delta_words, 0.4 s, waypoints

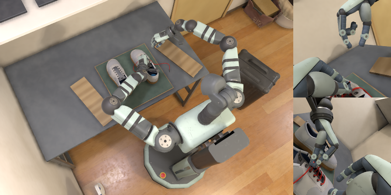R 135 1327 824, -28 95 -13, -92 -30 -26, 8, tips 13 24 104, 13 54 105, 6 36 62, -8 34 56. L 94 1376 755, 37 84 40, 34 27 -90, 0, tips 11 -38 105, 14 -45 106, 5 -38 55, -8 -36 48. Base. Camera 2260, 6 94 35, 100 -6 0

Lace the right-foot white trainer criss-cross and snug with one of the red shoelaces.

R right 0 close 1t500500500i500500500m500500500r500500499 L left 1 up 21 away 1 tipaway 4 ccw 6 tipright 10t502489496i501509497m500500500r500500500 B500500500
